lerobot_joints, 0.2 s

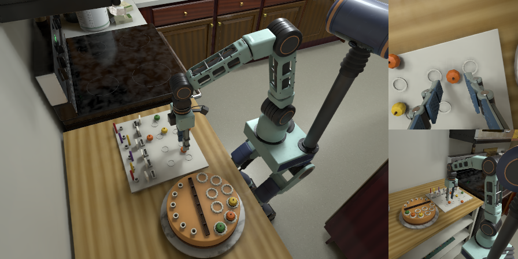R joints -7 9 -13 106 2 65 -7, 450 -32 953, 0 0 -100, 0 100 0, 42. Torso joints 228. Base. Camera 672 581 1759, -27 -61 -75, -92 39 1
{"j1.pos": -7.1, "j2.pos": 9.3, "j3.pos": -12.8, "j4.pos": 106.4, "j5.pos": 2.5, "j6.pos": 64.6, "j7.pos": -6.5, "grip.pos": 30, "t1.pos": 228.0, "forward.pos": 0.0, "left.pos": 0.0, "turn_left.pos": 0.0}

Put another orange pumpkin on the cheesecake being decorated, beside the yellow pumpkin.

{"j1.pos": -7.0, "j2.pos": 10.0, "j3.pos": -12.7, "j4.pos": 107.9, "j5.pos": 2.6, "j6.pos": 62.3, "j7.pos": -6.7, "grip.pos": 29, "t1.pos": 228.0, "forward.pos": -0.1, "left.pos": -0.1, "turn_left.pos": 0.0}
